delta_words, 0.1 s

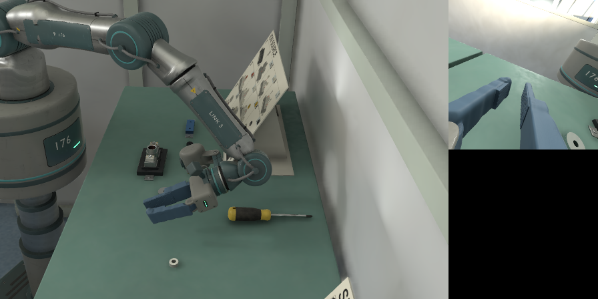R -145 709 882, -92 36 -13, -15 -2 99, 24. Camera 1601, 1 53 85, 100 -3 0

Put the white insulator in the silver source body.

R right 24 down 6 near 51 tipnear 1 ccw 11 tipleft 1
